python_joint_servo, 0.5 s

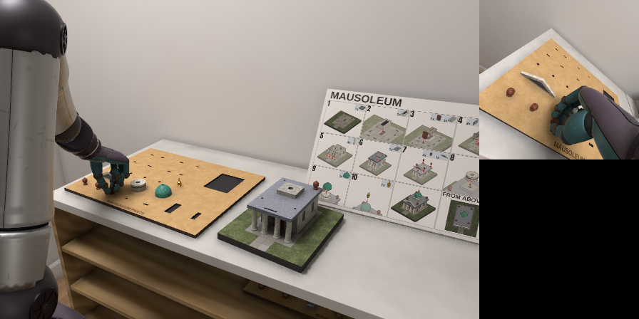R joints -15 20 31 109 -60 40 86, 465 269 30, 0 -1 -100, 100 -1 0, 7, tips 15 35 124, 24 57 125, 6 56 125, -10 40 66, -21 39 60. Torso joints 520. Base. Camera -121 -458 486, 79 46 -40, 50 -86 0
arm.servo_j([-0.266, 0.350, 0.537, 1.906, -1.053, 0.699, 1.501])
arm.gripper.move(0.007)
arm.move_thumb(0.015, 0.035, 0.124)
arm.move_index(0.024, 0.057, 0.125)
arm.move_middle(0.006, 0.056, 0.125)
arm.move_ring(-0.010, 0.040, 0.066)
arm.move_little(-0.021, 0.039, 0.060)
torso.move(0.520)
base.move(0.000, 0.000, 0.000)

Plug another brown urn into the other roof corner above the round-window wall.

arm.servo_j([-0.231, 0.304, 0.557, 1.904, -0.986, 0.709, 1.426])
arm.gripper.move(0.000)
arm.move_thumb(0.016, 0.046, 0.121)
arm.move_index(0.023, 0.052, 0.123)
arm.move_middle(0.006, 0.051, 0.122)
arm.move_ring(-0.010, 0.040, 0.061)
arm.move_little(-0.020, 0.040, 0.054)
